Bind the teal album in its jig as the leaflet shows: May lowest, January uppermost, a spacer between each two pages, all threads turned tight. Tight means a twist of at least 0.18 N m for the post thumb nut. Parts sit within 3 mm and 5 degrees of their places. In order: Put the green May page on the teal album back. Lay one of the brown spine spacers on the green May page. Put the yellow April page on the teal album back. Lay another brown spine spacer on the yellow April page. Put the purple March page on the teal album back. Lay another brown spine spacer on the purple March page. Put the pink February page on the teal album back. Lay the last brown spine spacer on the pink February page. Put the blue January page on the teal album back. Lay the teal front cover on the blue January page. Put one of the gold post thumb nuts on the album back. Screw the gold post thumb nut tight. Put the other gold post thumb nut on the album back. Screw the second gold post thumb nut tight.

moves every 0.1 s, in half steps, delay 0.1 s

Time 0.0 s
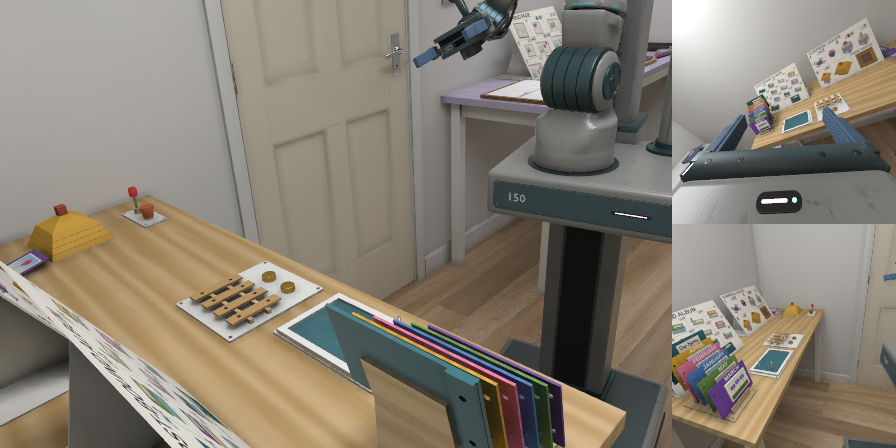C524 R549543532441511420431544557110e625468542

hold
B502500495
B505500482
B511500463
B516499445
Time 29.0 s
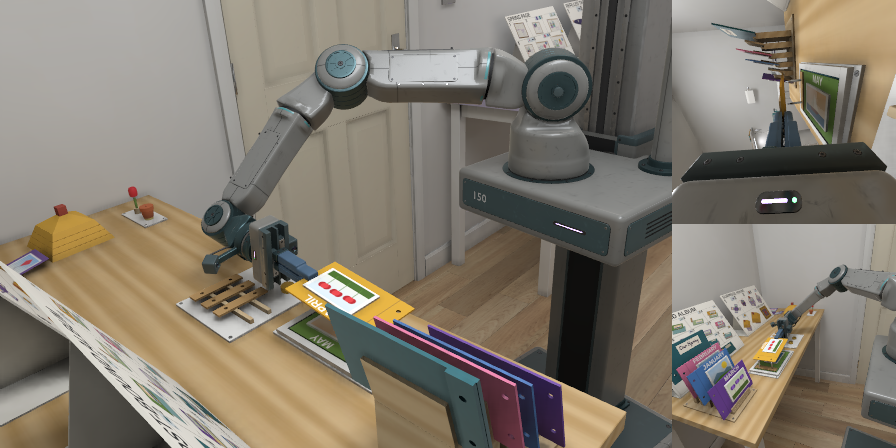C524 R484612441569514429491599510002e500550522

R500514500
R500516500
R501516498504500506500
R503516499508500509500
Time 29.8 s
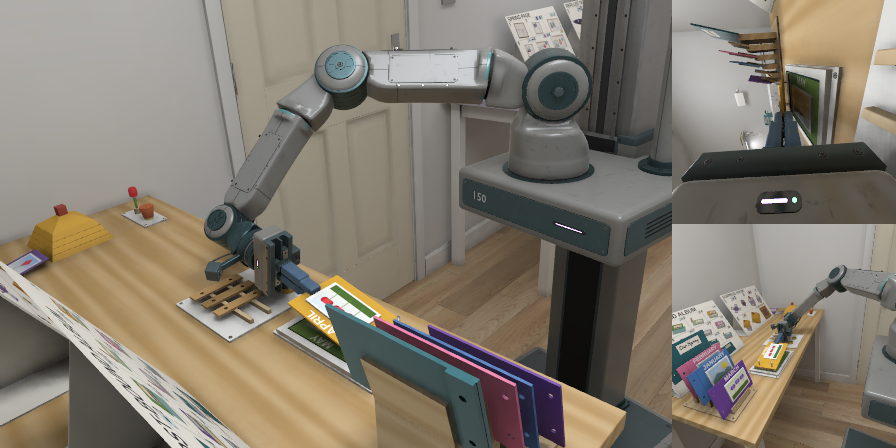C524 R484618441568523430485597517002e500549521

hold
hold
R500500500500500500540
R500500500500500500540
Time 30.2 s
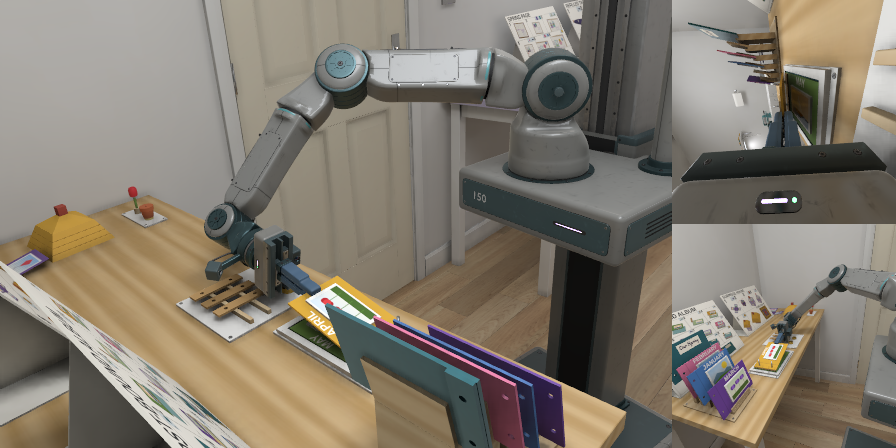C524 R484618441568523430484597517019e500549521

R500500500500500500539
hold
hold
R491498508
R480492516
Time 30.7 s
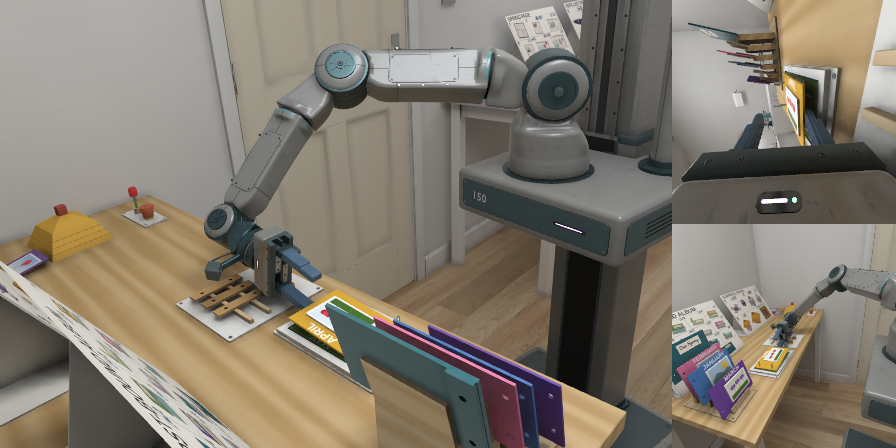C524 R484618441568523430484597517058e500549521

R472476527
R470462532501502504500
R468470527506510521500e513462544
R468490521510518539500e519446557
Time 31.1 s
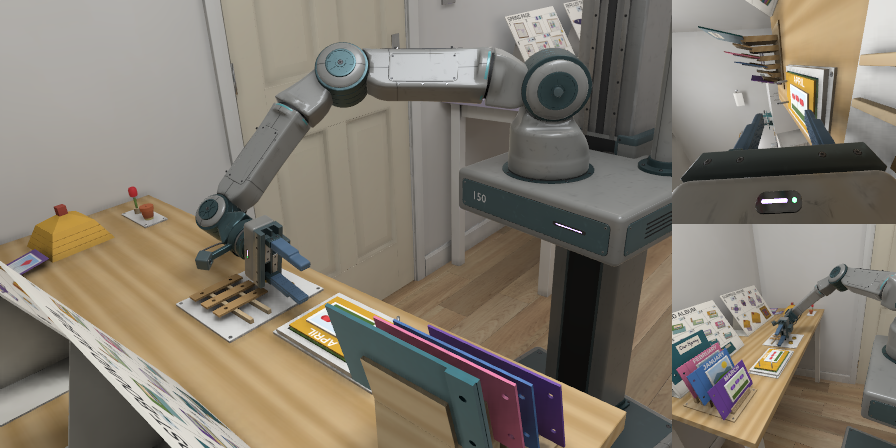C524 R478613446566526429482597518058e501545525

R468506515511522550500
R469514511512522553500
R469516511513522551500
R466516512513524551500
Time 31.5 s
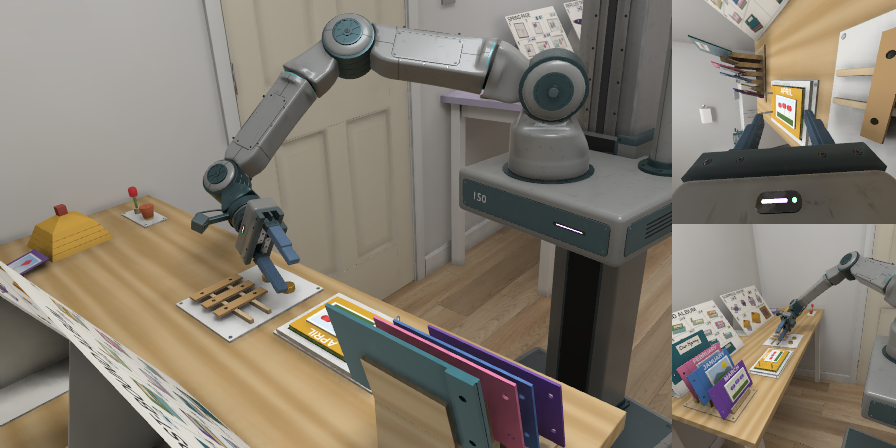C524 R472615449542550424454583530058e506532534

R466514514513524551500
R468514515513522551500
R466514514513522551500
R466512514512524553500
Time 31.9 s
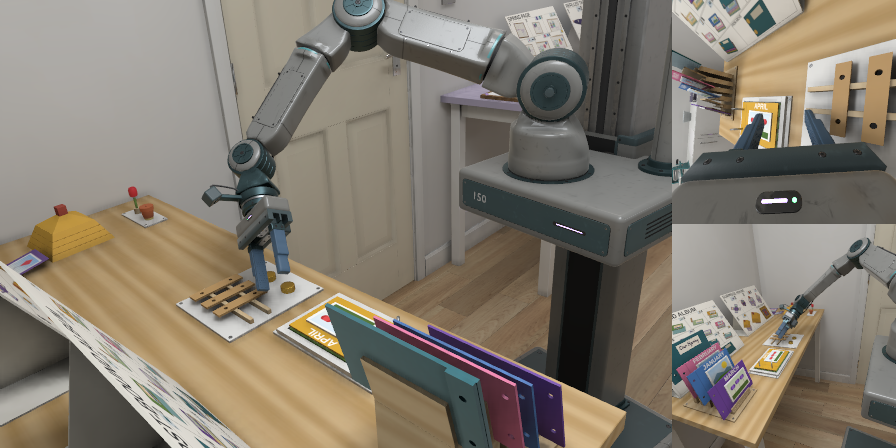C524 R465618452509566425433560545058e512523541

R465510516512524553500
R466508518513524551500
R466508518513524549500
R469508517511522548500
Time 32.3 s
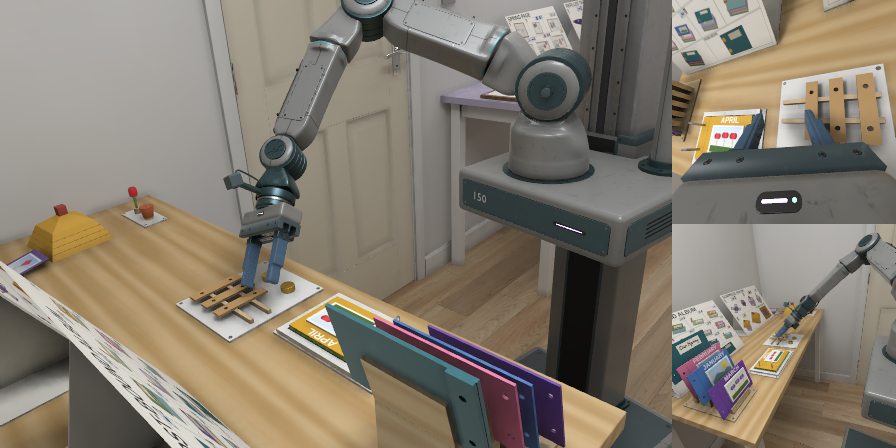C524 R458620455472568433426529560058e515523548

R472506514509518543500
R477504513508516534500
R484502509506512525500
R492500506503508516500
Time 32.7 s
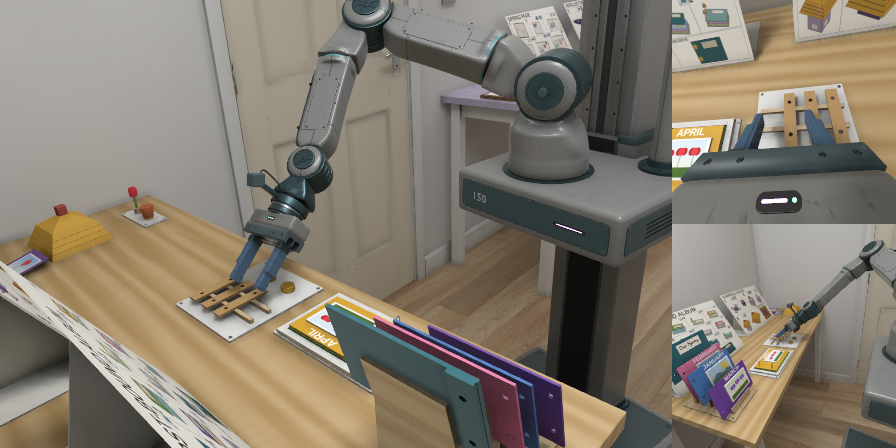C524 R453620457446561442429504570058e515530552

R495500503501504509500
hold
hold
R500500500
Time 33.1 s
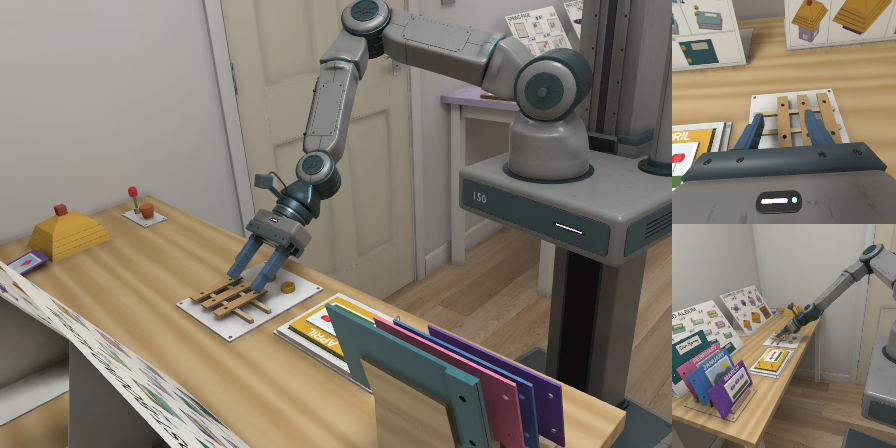C524 R452620458441558444430499572058e514531553

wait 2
R499504497500500500470
R497506497
R496508494
R496508494
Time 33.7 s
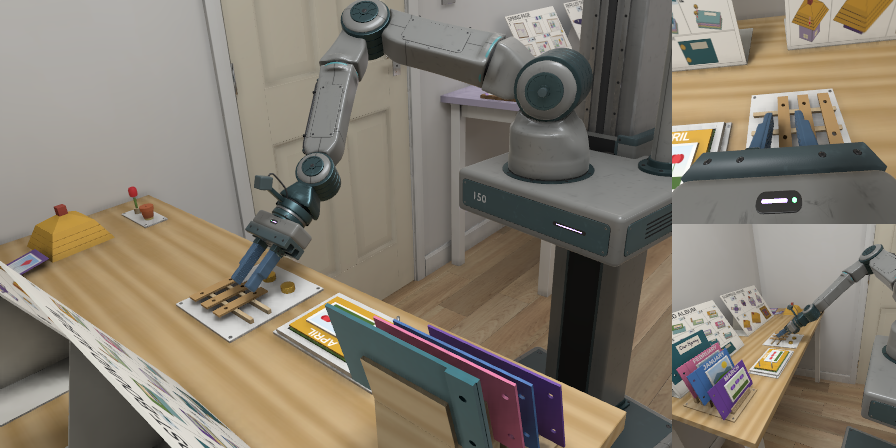C524 R451621457441558444430499572028e514532553

R494510494
R494510494
R494512492
R496512492
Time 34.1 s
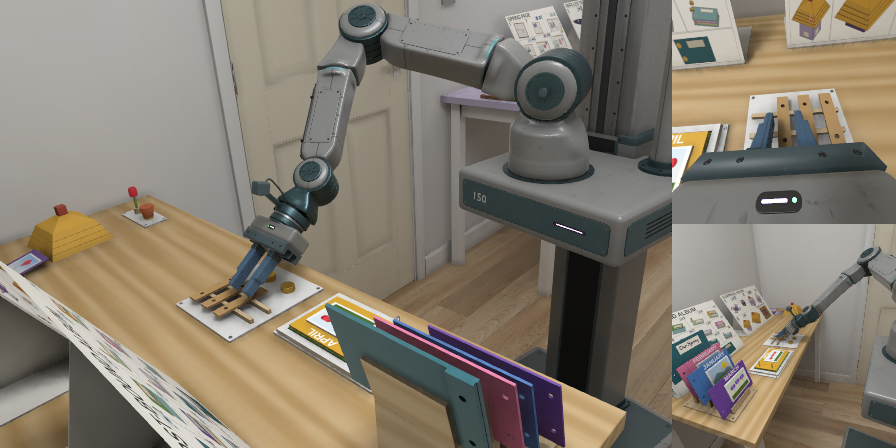C524 R450623456441558444430499572028e513534552

R496514494
R495514496
R497510497
hold
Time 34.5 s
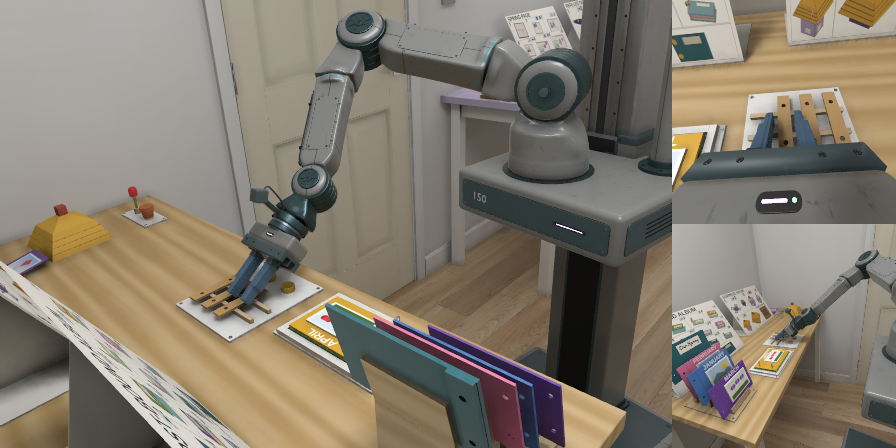C524 R449626455441558444430499572028e511537550

R500500500
hold
R500500500500500500472
hold
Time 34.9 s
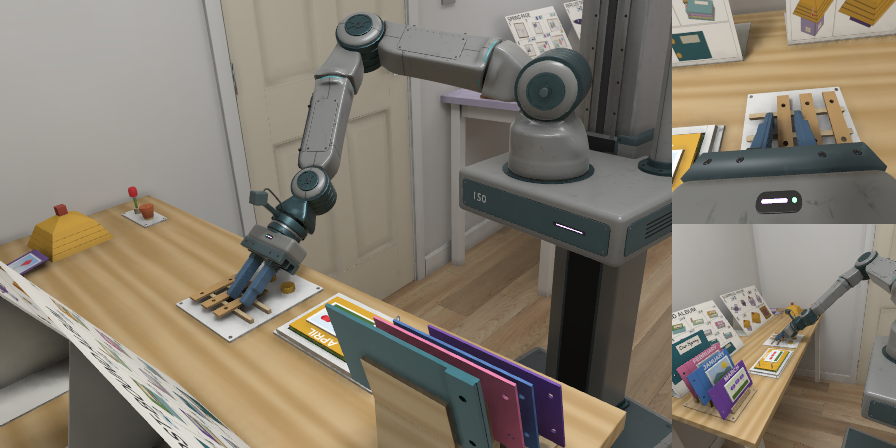C524 R449626455441558444430499572027e511538550

hold
hold
R500498500
R500486500
R503470499e506466494
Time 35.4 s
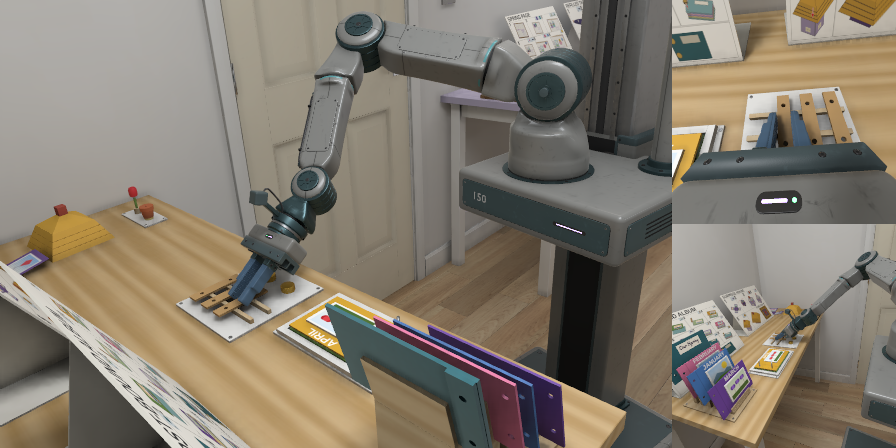C524 R449626455441558444430499572019e511537550

R516450491e510444489
R532438479e514434484
R557452462e509446480
R579474446e499468472
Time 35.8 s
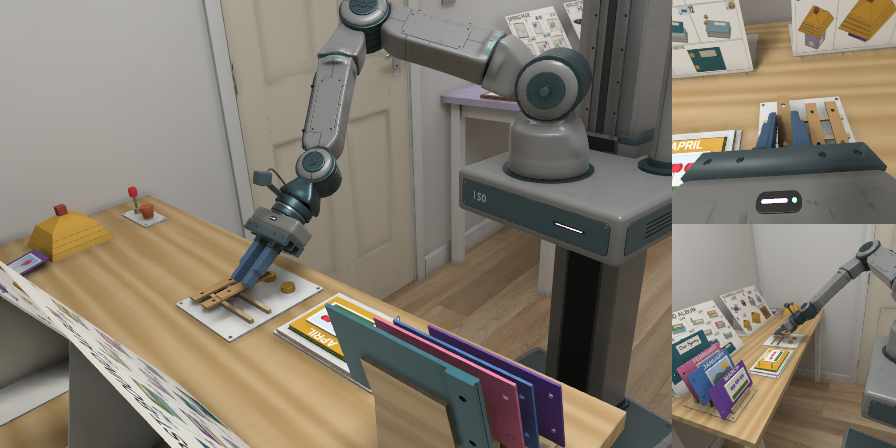C524 R454616452441558444431499572019e513528548

R592488440e491482465
R594490441e488486460
R594490441499498497500e486490453
R592492440e484492446
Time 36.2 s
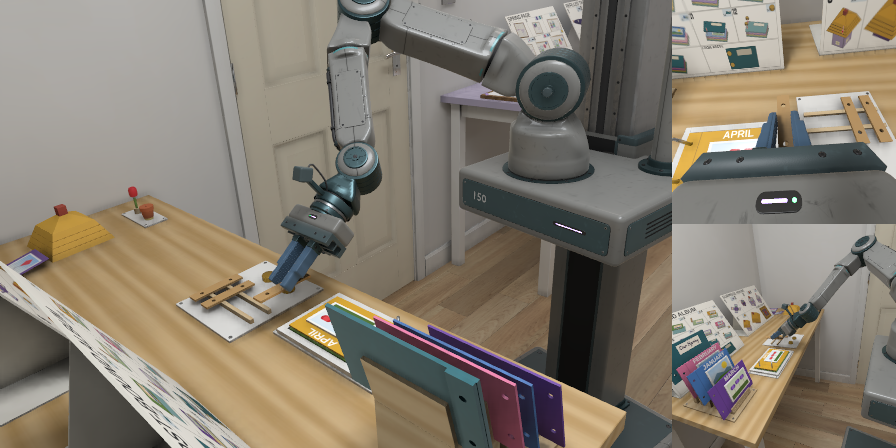C524 R475613439441558443430500572019e511522539

R592492440e482496439
R594492441e480502432
R592492440e480506426
R587496441e480512420
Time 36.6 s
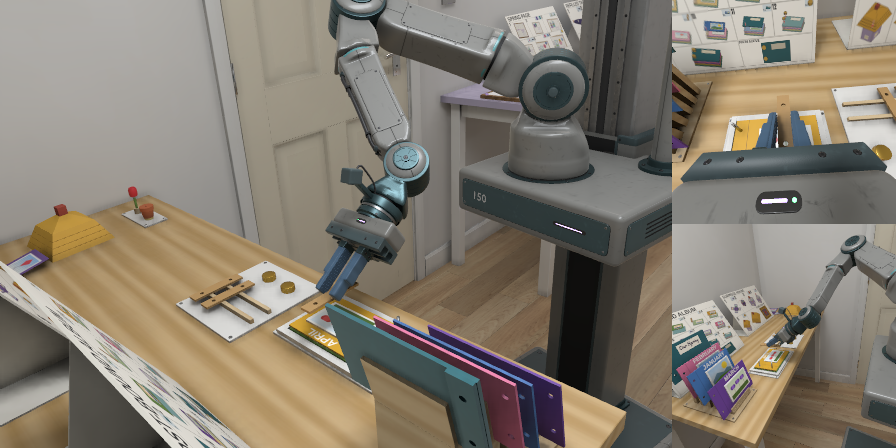C524 R493611426442558443430500571019e508522526

R573508446e480522422
R556516453e482528429
R536516468
R522512480
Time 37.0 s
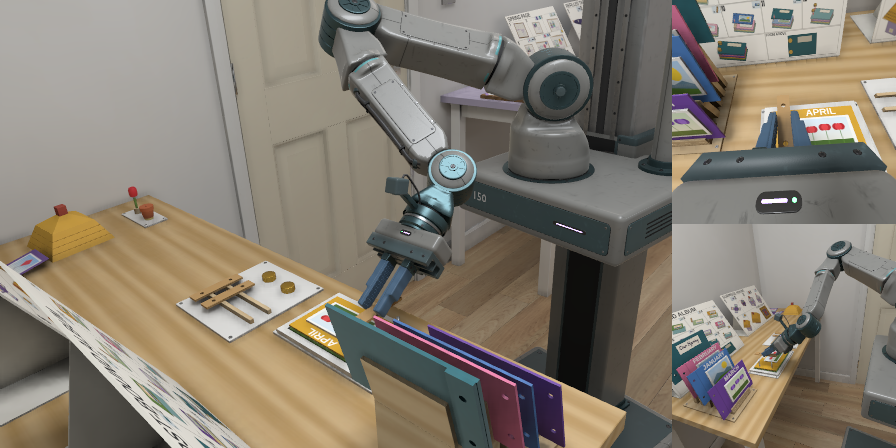C524 R506613417442558443430500571019e504527511

R509506491
R504504495
hold
hold
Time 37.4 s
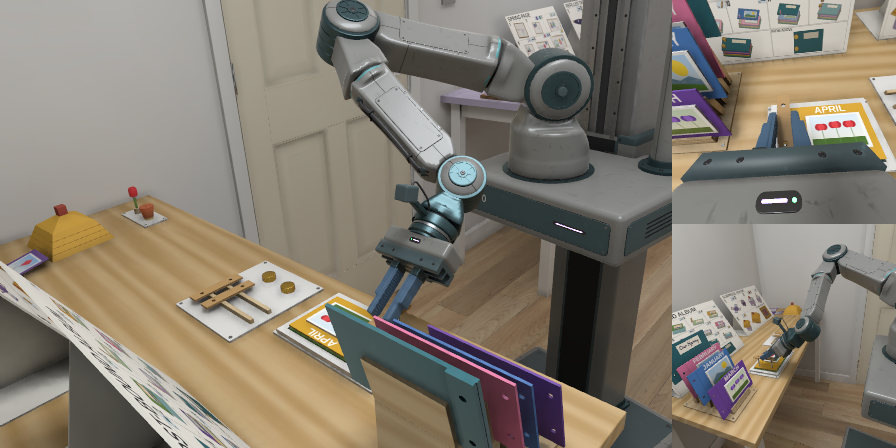C524 R507614415442558443430500571019e503528509

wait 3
R500504500
R500508500499502502500
R500512500
R500514500
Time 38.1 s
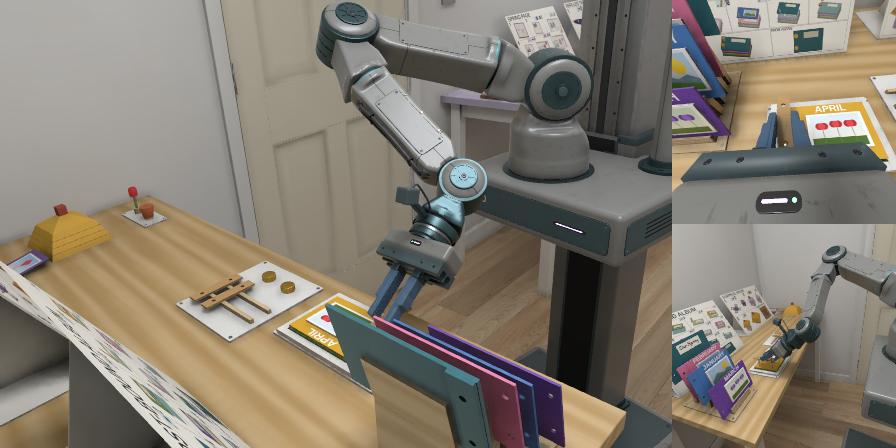C524 R507615415441557443430500572019e503530509

R500516500
R500520500
R500524500
R502528501
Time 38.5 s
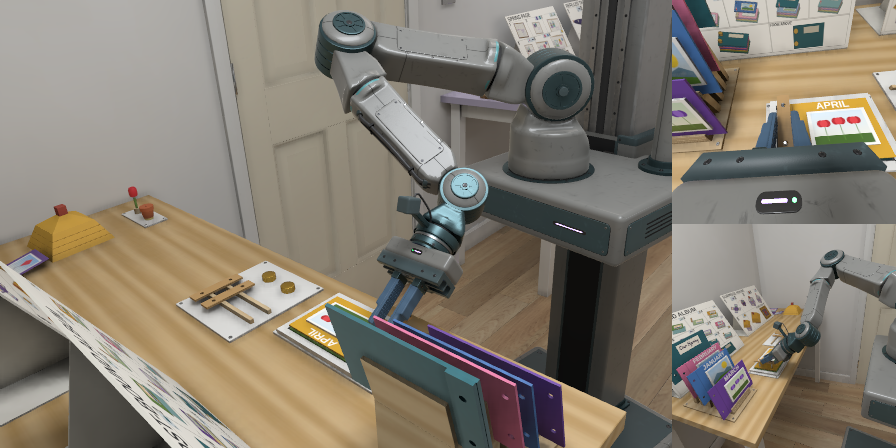C524 R507619415441557443431500572019e502535508

R500526500e497520489
R499524502e496512492
R500514500e497508495
R500504500502500501500e499504497
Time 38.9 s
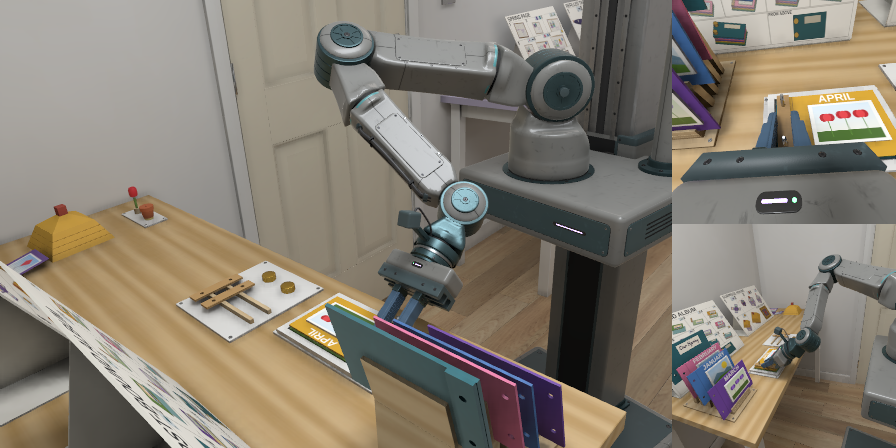C524 R507624415441557443430500572019e501538506

R500500500
hold
R500500500500500500510
R500500500500500500507
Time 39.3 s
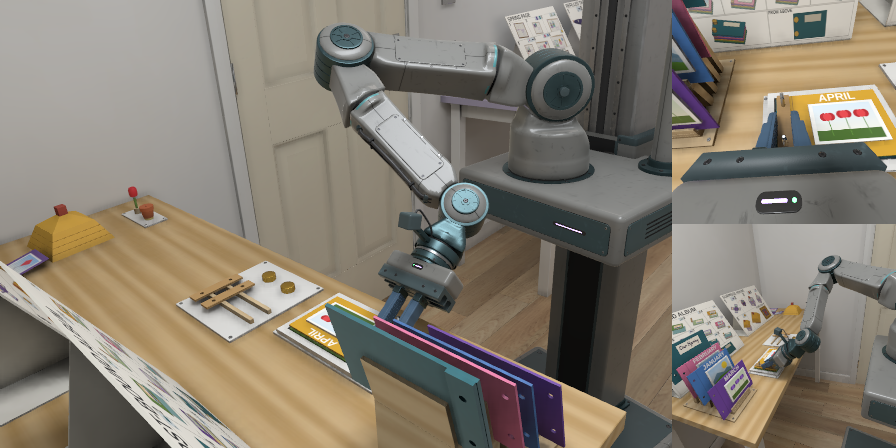C524 R507624415441557443430499572020e501538506

hold
hold
R500498500
R500486500
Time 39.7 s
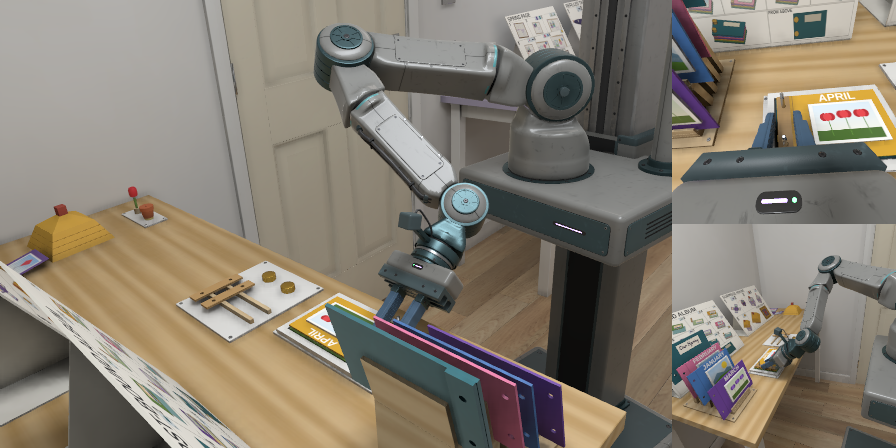C524 R507624415441557443430499572026e501538506

R500468500
R501440498498496499500e515440518
R504424495499490496500
R507442485497474491500
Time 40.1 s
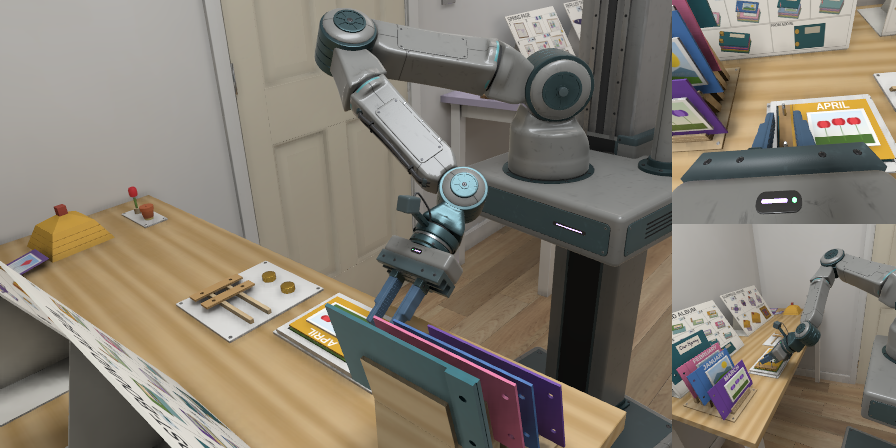C524 R507613415443558441428500570026e504527510

R508474477496456486500
R509494473495446484500
R513496475495444484500e511490554
R515496475493444483500e508500540
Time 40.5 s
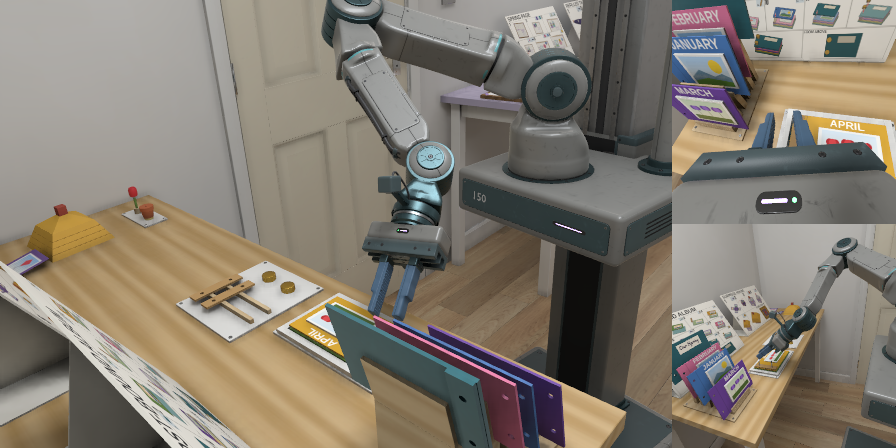C524 R510610410472561425410510542026e507523522

R512498477491442482500
R512498477489442484500
R511496479484444484500
R513496479480446483500
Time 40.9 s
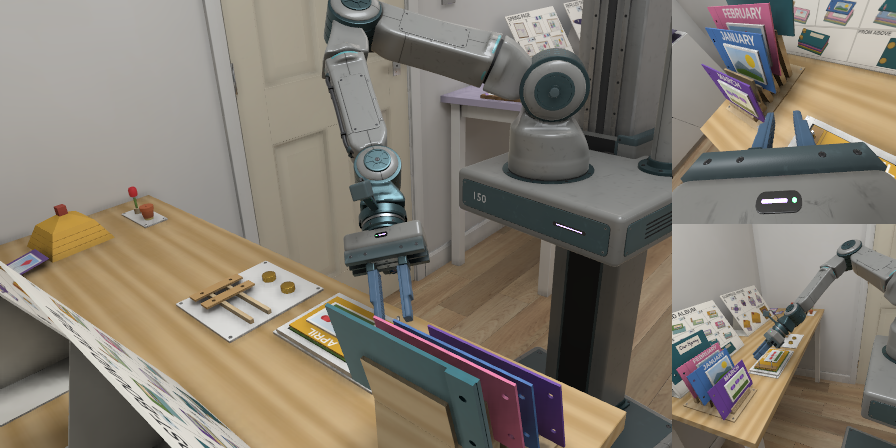C524 R512609405511556418403523503026e506528527

R513494481476450484500
R513492481472452484500
R513490481465456484500e480598483
R512492483463458484500e484572461
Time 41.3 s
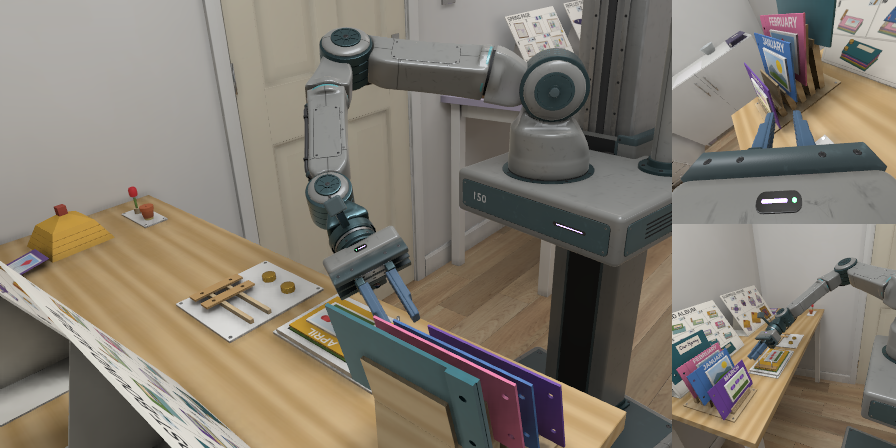C524 R514608402541540418410530469026e502542527

R510490482463462485500e487538439
R508488484466468489500e490516429
R506490487470474490500e493512432
R504492493480480491500e496510448
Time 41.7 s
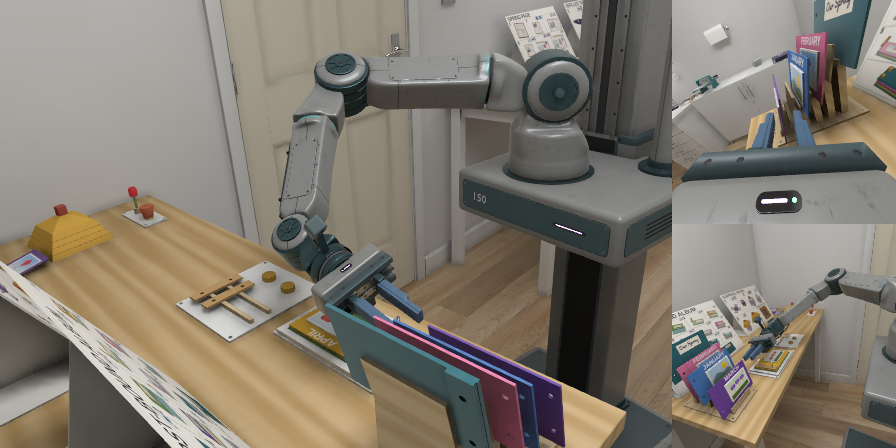C524 R516606398566512426426526439026e499552513

R503496497487488494500e498508463
R503498499492494497500
hold
hold
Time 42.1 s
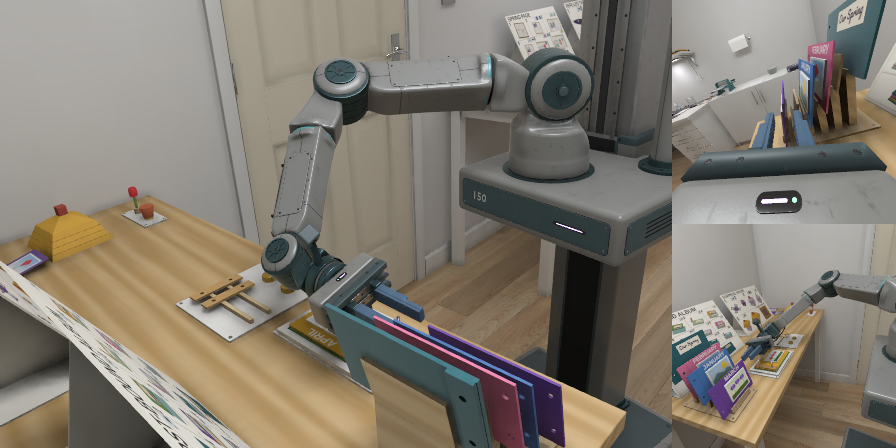C524 R517605398570506429430524432026e499553509

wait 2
R503500497500500500489
R506500494
R509500491
R511500491e500494487
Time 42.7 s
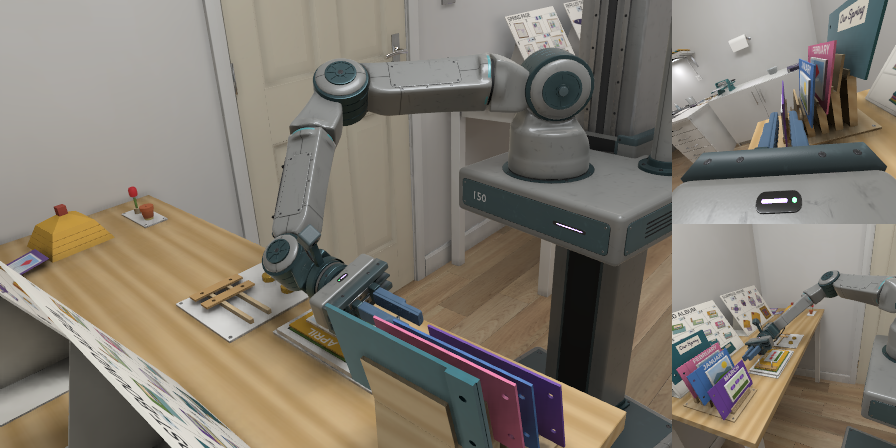C524 R517605397570506429430524433015e499553508

R511500491
R511500491500498500500
R513498487
R516500484
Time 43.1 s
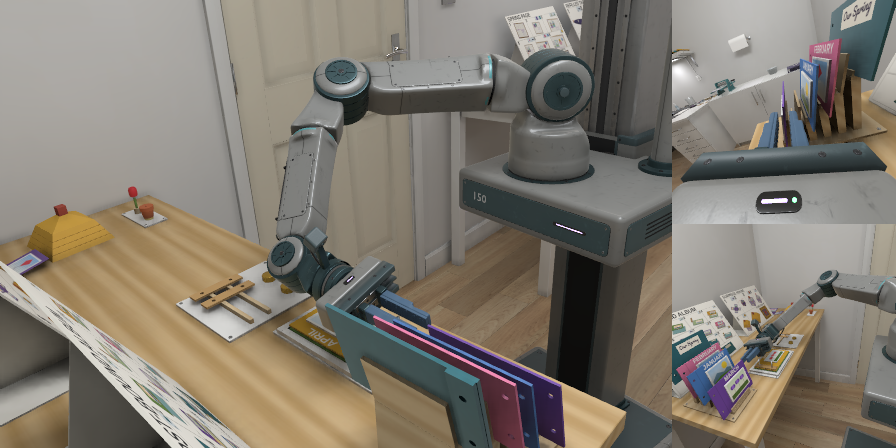C524 R520605395571506429430524432015e499553506

R518502483
R518502485
R510500489e501498492
Re501494492
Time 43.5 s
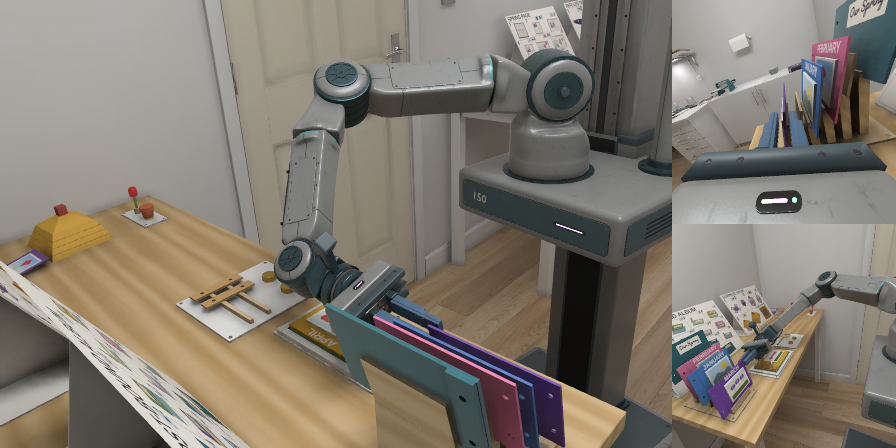C524 R523605392571505430431524432015e499553504

R500500500
hold
R499500502500500500485
R500500500
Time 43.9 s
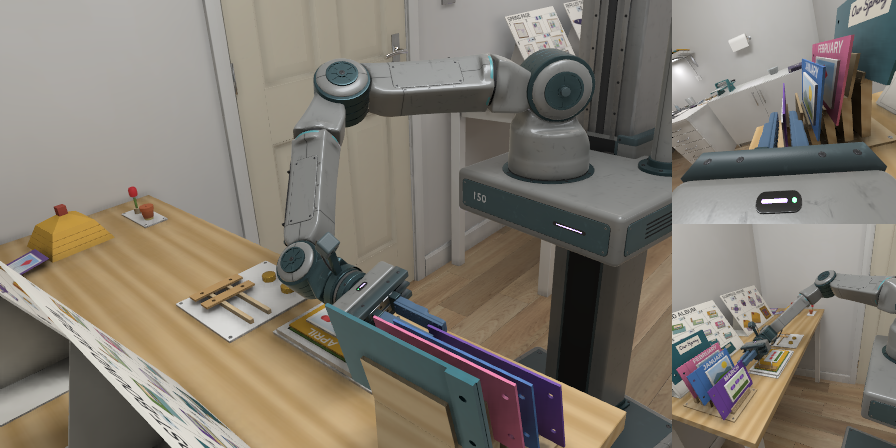C524 R523605392571505430431524432015e499553503

hold
hold
R500498500
R497486501
R492472504
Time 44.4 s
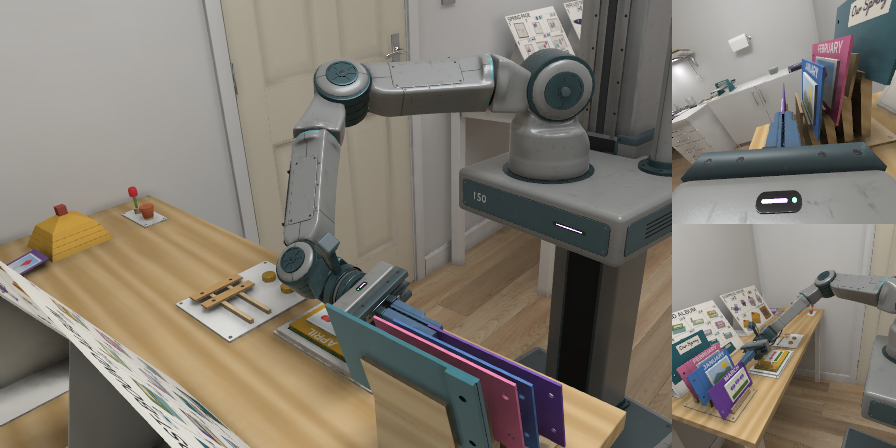C524 R523605391571506430431524432002e499553503

R479452512501500498500
R467442523506502494500
R451456539518504483500
R442484552532504473500
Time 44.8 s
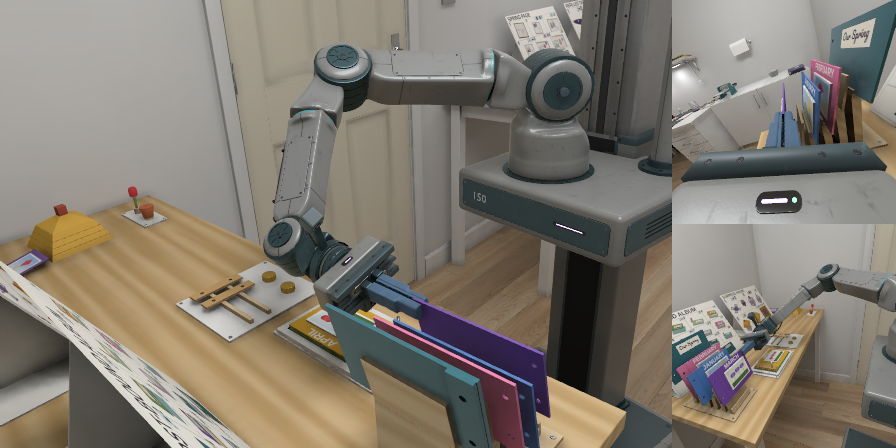C524 R517595396570506429431531435002e500544507

R439506557541504467500
R441514556541504465500e506472506
R443516557541504465500
R443516557541504467500e501494509
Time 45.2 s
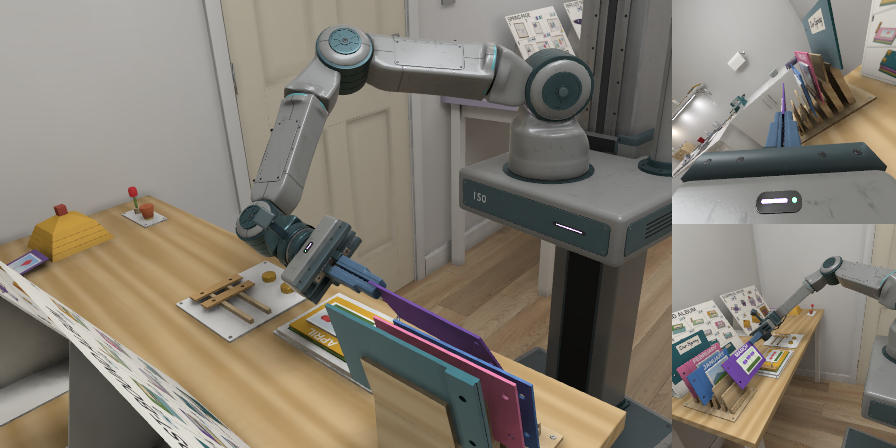C524 R504597408570510429441564451002e501538509

R443516557542506468500e498506518
R444518559543506466500e497514520
R445518558541504465500e499518516
R443516557541504465500e497524514
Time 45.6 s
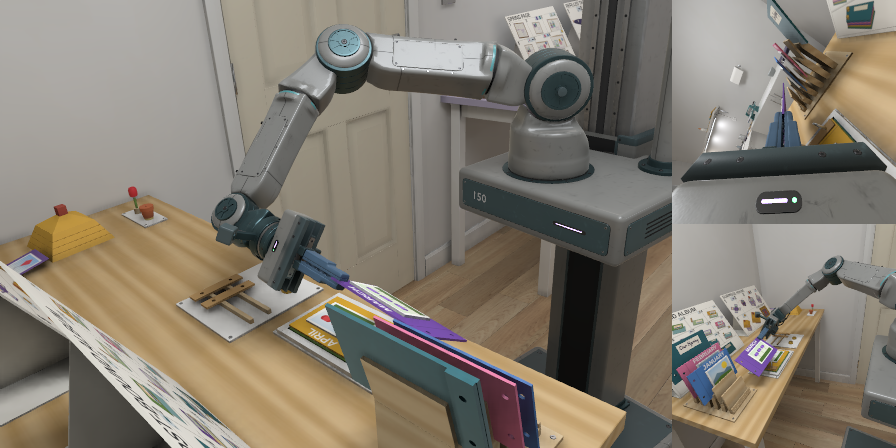C524 R493601420570515430458588477002e500541513

R443518557541506465500e494530511
R448520554541506467500e496534513
R455526546534504473500e496536505
R462528538526502479500e495540496
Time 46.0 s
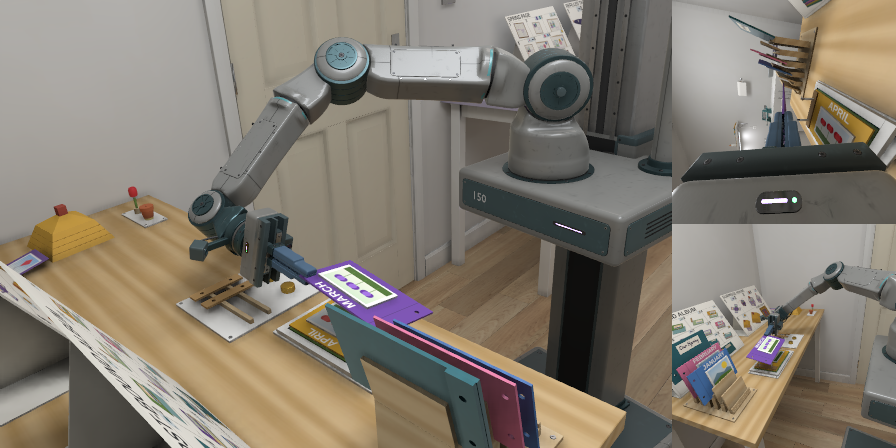C524 R483604430571518432477597502002e500545515

R472526527518502485500e496532492
R484518516512502489500e499516491
R494510506e498510493
R497502501503500499500
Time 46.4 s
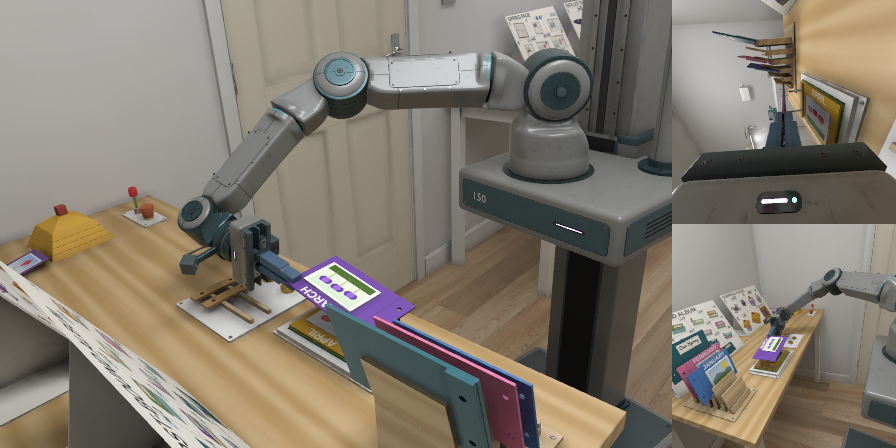C524 R478609435572519433487598514002e499552513

hold
hold
R500500500
hold
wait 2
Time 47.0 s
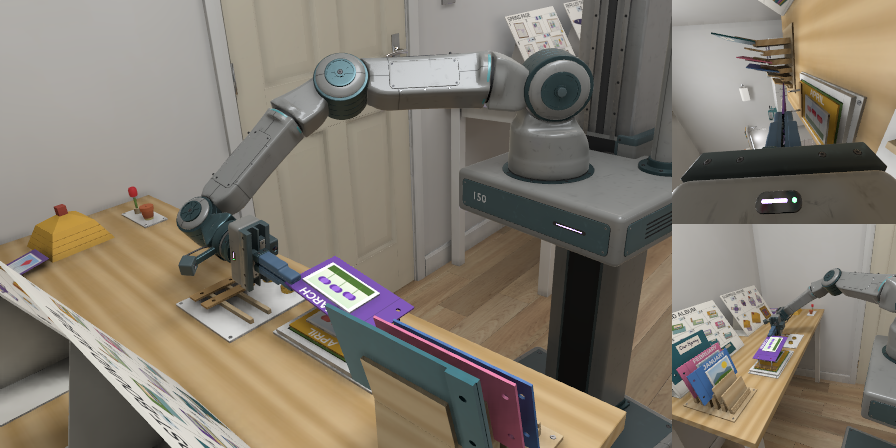C524 R477609435572519434487598514002e499552513

R500506500
R500512500
R500516500
R500516500
R500516500e499506489
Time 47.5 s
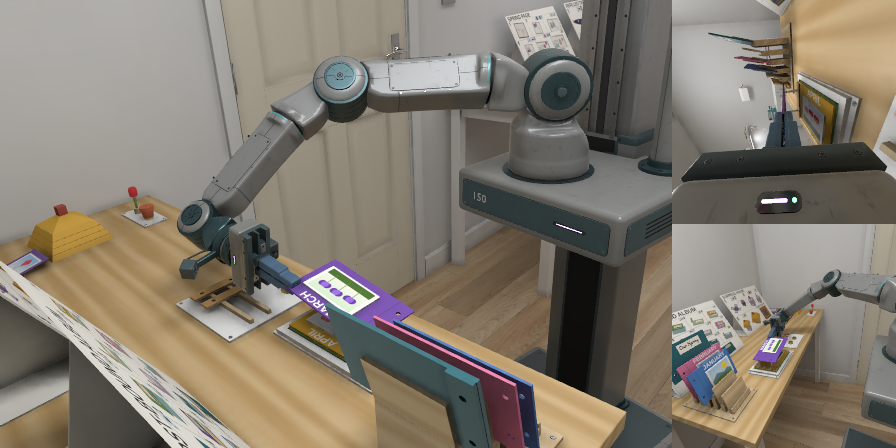C524 R477611435572519434487598514002e499553513

R500518500e497506482
R500520500501500503500e499500483
R501524498505500504500e499504489
R500514500
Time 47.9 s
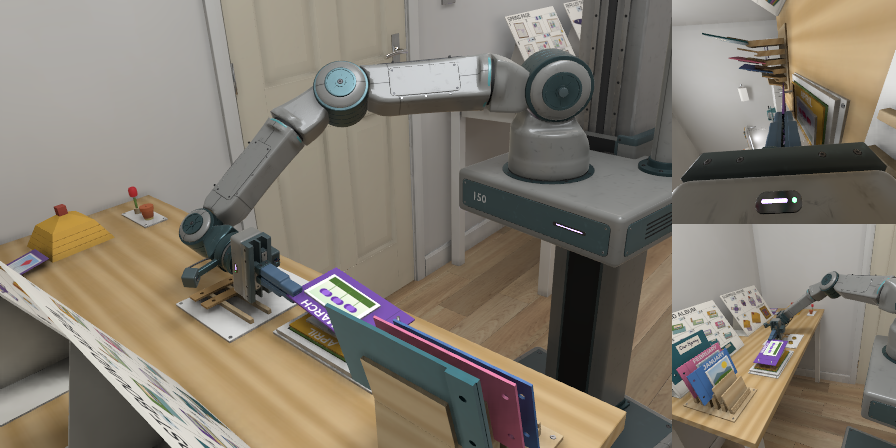C524 R477615435572520434486598515002e499555510

hold
R500500500
hold
R500500500500500500540
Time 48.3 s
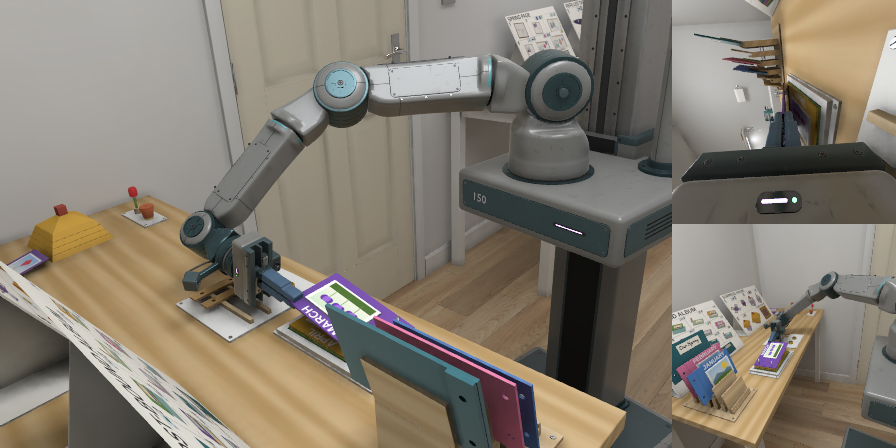C524 R477617435572522434485598516002e499555510

R500500500500500500540
R500498500500500500540
hold
hold
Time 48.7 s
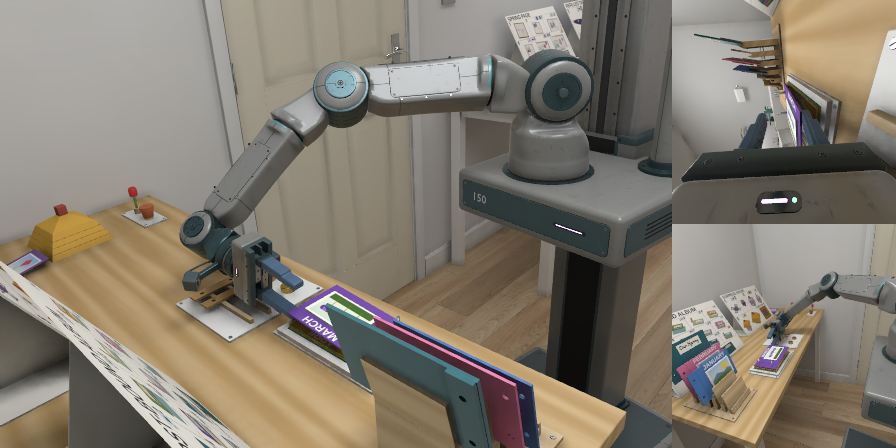C524 R477617435572522434485598517056e499555510

hold
R499500502
R491500509e502498494
R479494518e499502489
R472474527501500503500e498496506
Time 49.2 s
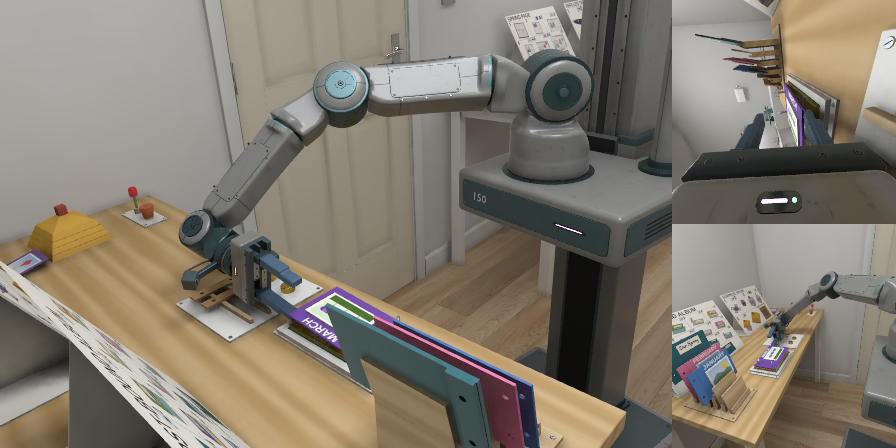C524 R475616437572522434485598517056e499555509

R470460532502502507500e501490536
R468470533503510522500e506462557
R468494532508520540500e511438575
R468510527511524550500e520426580
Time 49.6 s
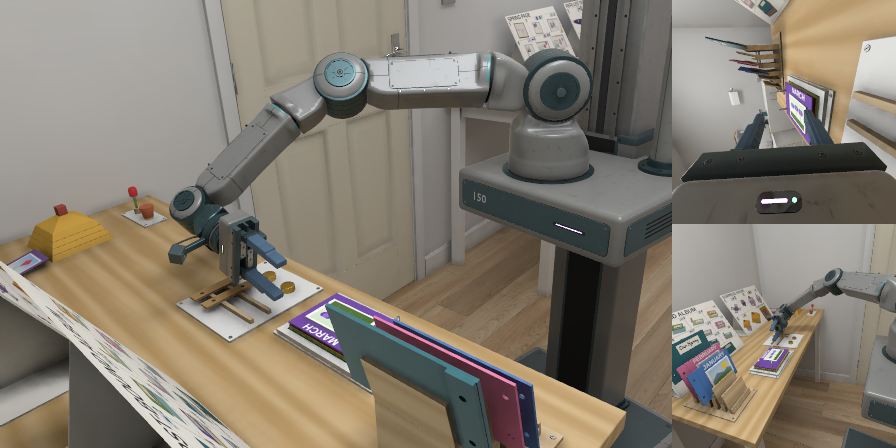C524 R470611443566531431476595519056e499552515

R470516528510524552500
R468516527510524552500
R468516527512524553500
R468516527512524553500
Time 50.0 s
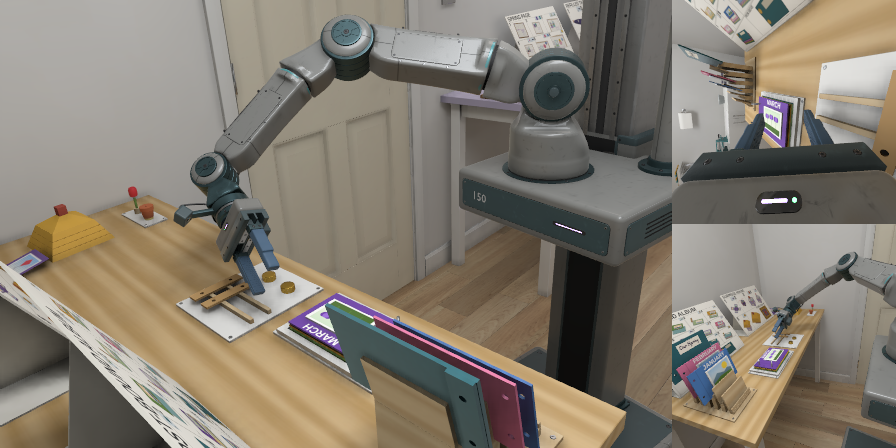C524 R463615448537555426448579532056e504537530

R466516527510524552500
R465514528510524552500
R465512530510526552500
R466512531510526552500
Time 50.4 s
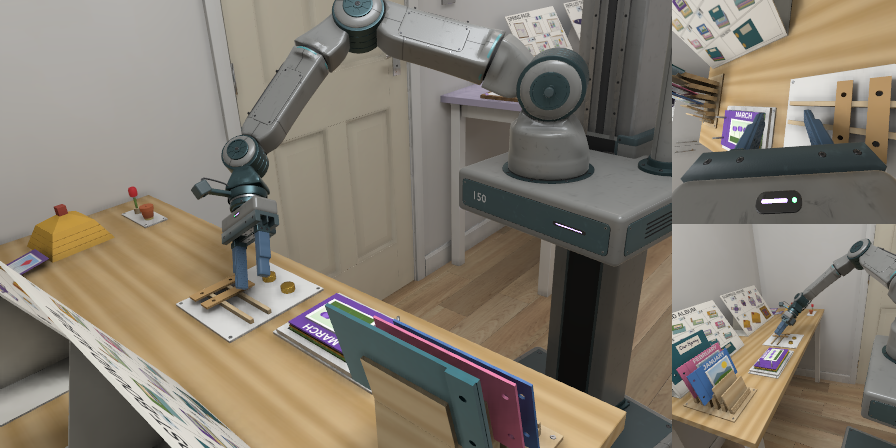C524 R457618454502568427429552547056e510526539

R466512531510524552500
R466510533513524551500
R468508532511524548500
R472506527509520543500
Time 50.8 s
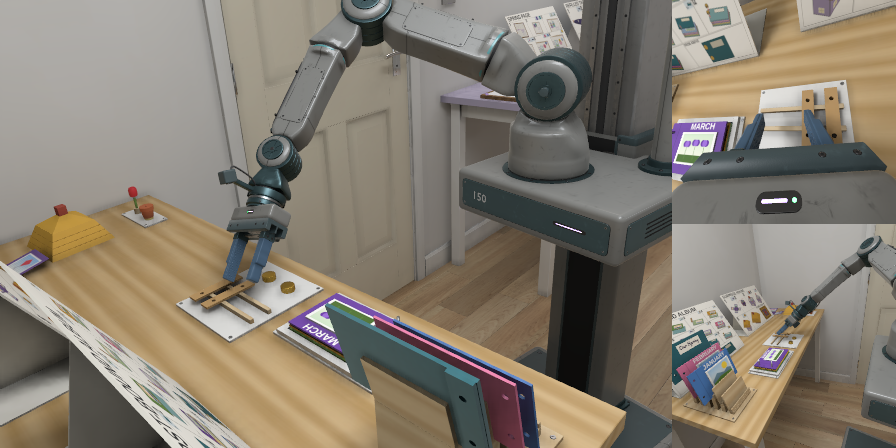C524 R449620460461566436425517564056e515525550

R477504524507518536500
R484502518504512527500
R491500509503508516500
R494500506501504509500
